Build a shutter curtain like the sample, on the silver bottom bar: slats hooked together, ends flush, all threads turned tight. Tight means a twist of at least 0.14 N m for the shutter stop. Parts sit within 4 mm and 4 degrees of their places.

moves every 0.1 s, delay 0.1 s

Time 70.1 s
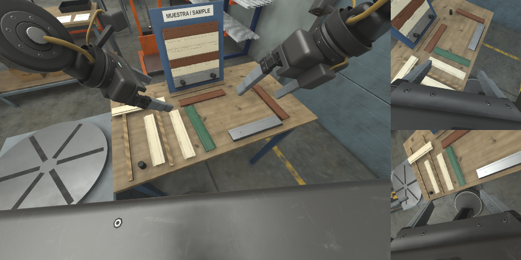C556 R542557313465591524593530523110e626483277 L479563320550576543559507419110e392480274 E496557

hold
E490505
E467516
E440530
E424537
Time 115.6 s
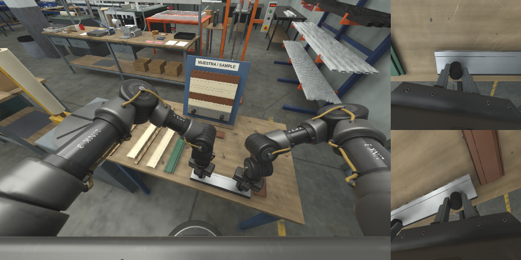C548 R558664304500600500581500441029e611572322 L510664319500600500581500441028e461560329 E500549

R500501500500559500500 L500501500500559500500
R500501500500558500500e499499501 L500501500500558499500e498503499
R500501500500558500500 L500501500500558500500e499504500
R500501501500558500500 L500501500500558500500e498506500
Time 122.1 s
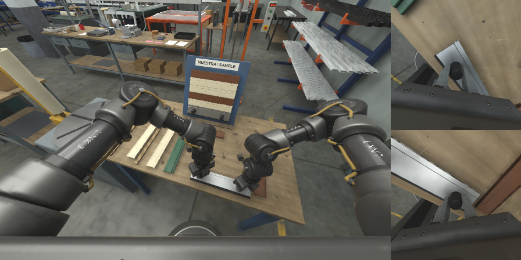C548 R558664304500600500588500548029e609569323 L510665319500600500588500547028e461561329 E500549

R500500500500562500500 L500500500500561500500e500500500
R500500500500562500500 L500500500500561500500e499504500
R500500500500561500500 L500500500500561500500
R500500500500560500500 L500500500500561500500e500500500
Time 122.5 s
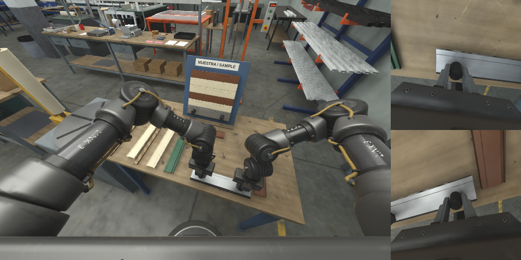C548 R558665304500600500588500453029e610569323 L510665319500600500589500453028e461561329 E500549

R500500500500561500500 L500500500500561500500e500500500
R500500500500561500500 L500500500500560500500e499504500
R500500500500561500500 L499500500500561500500
R500500500500561500500 L499500500500562500500e500501500
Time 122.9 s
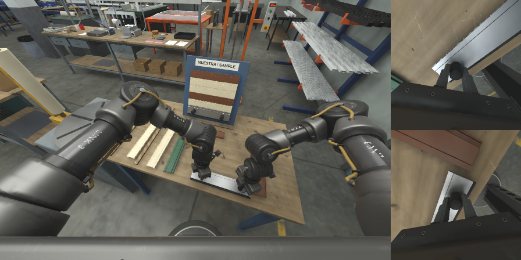C548 R558665304500600500521500402029e610570323 L510665319500600500521500402028e461561329 E500549

R500500499500561500500 L500500499500561500500e499503500
R500500499500561499500 L500500500500561500500e499503500
R500500500500561500500 L499500500500561500500e501498500
R500500500500561500500 L499500500500561500500e501499500
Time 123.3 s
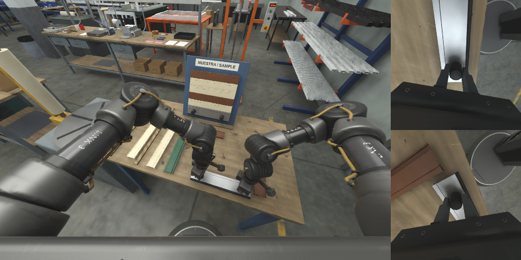C548 R558665304500600500439500421029e610571322 L510665319500600500439500421028e461561328 E500549

R500500500500550500500 L499500500500550500500
R500500500500527500500 L500500500500527500500
L500500500500509500500
R500500500500501500500
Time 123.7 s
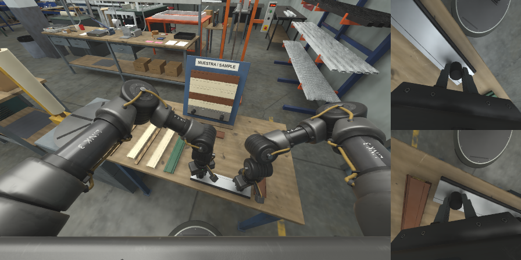C548 R558665304500600500406500466029e610571322 L510665319500600500406500466028e462560328 E500549

hold
R500500500500500500512 L500500500500500500512
hold
hold
hold
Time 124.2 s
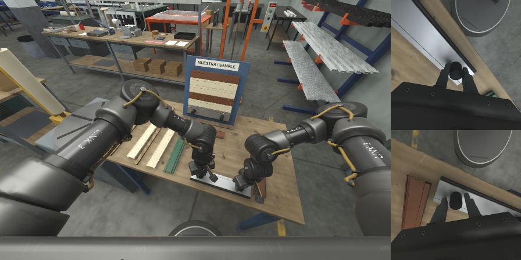C548 R558665304500600500406500467041e610571322 L510665319500600500406500467036e462560328 E500549

hold
hold
R500500499500489500500 L500500499500489500500
R500500499500466500500e498498501 L500500499500466500500
R500500500500448500500 L500500500500448500500
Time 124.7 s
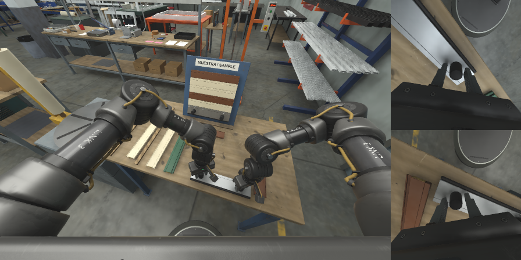C548 R558665304500600500406500465041e610571322 L510665319500600500406500465040e461560328 E500549

R499500500500440500500 L499500500500440500500
R499500500500440500500 L499500500500440500500
R500500500500440500500e498497501 L500500500500440500500
R501500500500438500500 L500500500500438500500
